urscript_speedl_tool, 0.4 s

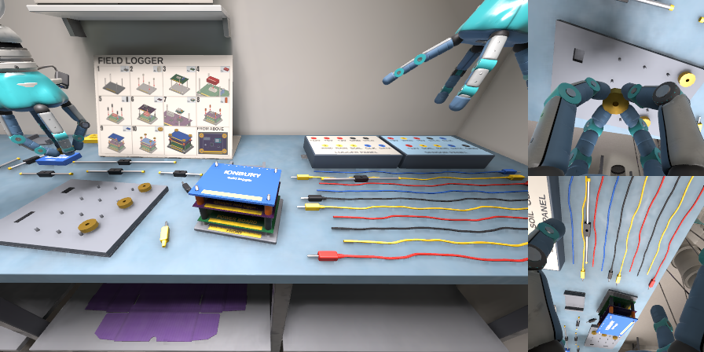R 301 59 307, -15 99 -2, -56 -10 -82, 116, tips 0 -65 123, 96 0 109, 0 65 123, -96 0 109. L -381 146 308, 0 100 0, 55 1 83, 18, tips 0 16 122, 16 0 122, 0 -15 122, -15 0 122. Base. Head 0 34. Camera 265, 0 57 82, 100 0 0

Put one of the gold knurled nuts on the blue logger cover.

speedl(in_tool([0.000, 0.000, 0.000, 0.00, 0.00, 0.00]), a=5) # right
rq_move(21) # right
set_thumb([0.000, 0.000, 0.000]) # right
set_index([0.000, 0.000, 0.000]) # right
set_middle([0.000, 0.000, 0.000]) # right
set_ring([0.000, 0.000, 0.000]) # right
speedl(in_tool([-0.197, 0.105, -0.033, 0.00, 0.00, -1.11]), a=5) # left
rq_move(249) # left
set_thumb([0.000, 0.000, 0.000]) # left
set_index([0.000, 0.000, 0.000]) # left
set_middle([0.000, 0.000, 0.000]) # left
set_ring([0.000, 0.000, 0.000]) # left
set_base([0.000, 0.000, 0.000])
set_head([0.00, 0.00])
